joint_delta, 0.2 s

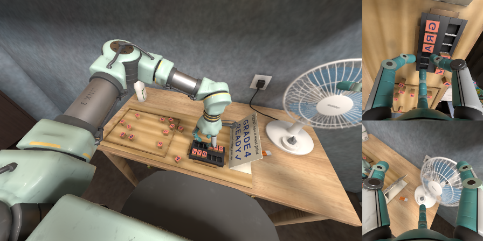R joints 49 73 0 135 -124 90 -77, 448 -315 388, 84 36 -41, 33 -93 -15, 142, tips 0 -82 147, 71 41 147, -71 41 147. L joints 101 14 -110 104 -110 84 -78, 448 10 71, 3 0 -100, -79 -61 -2, 34, tips 0 25 147, 22 -13 147, -21 -12 146. Torso joints 271. Base. Head 16 47. Camera 102 20 547, 66 19 -73, 28 -96 0

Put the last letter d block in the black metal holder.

R501500499500500500500500 L500570504501498519632502t500501500i501500500m498499501 B500500500
